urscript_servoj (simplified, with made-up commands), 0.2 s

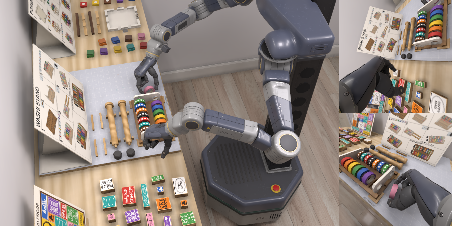R joints 45 48 -82 94 55 -54 32, 505 -27 42, -15 44 -88, 95 32 0, 31, tips 15 14 124, 15 77 125, 7 45 63, -10 42 56, -22 42 50. L joints 77 73 -75 97 75 -65 -33, 521 369 162, 22 26 -94, -75 66 0, 34, tips 15 -13 124, 15 -80 126, 6 -44 74, -10 -40 66, -21 -39 60. Torso joints 545. Base. Camera 578 1304 1476, -8 -64 -77, -99 14 -2
right: servoj([0.7768, 0.8358, -1.4288, 1.6327, 0.9552, -0.9374, 0.5535])
right: rq_move(171)
right: set_thumb([0.015, 0.014, 0.124])
right: set_index([0.015, 0.077, 0.125])
right: set_middle([0.007, 0.045, 0.063])
right: set_ring([-0.010, 0.042, 0.056])
right: set_little([-0.022, 0.042, 0.050])
left: servoj([1.3454, 1.2672, -1.3003, 1.6876, 1.3111, -1.1413, -0.5797])
left: rq_move(165)
left: set_thumb([0.015, -0.013, 0.124])
left: set_index([0.015, -0.080, 0.126])
left: set_middle([0.006, -0.044, 0.074])
left: set_ring([-0.010, -0.040, 0.066])
left: set_little([-0.021, -0.039, 0.060])
set_torso([0.545])
set_base([0.000, 0.000, 0.0000])

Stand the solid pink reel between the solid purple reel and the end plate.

right: servoj([0.6582, 0.9111, -1.4520, 1.6852, 0.7156, -1.0798, 0.7260])
right: rq_move(160)
right: set_thumb([0.015, 0.011, 0.124])
right: set_index([0.015, 0.081, 0.125])
right: set_middle([0.007, 0.043, 0.070])
right: set_ring([-0.010, 0.041, 0.060])
right: set_little([-0.021, 0.040, 0.055])
left: set_index([0.015, -0.081, 0.126])
left: set_middle([0.006, -0.043, 0.074])
set_base([0.000, 0.000, -0.0002])
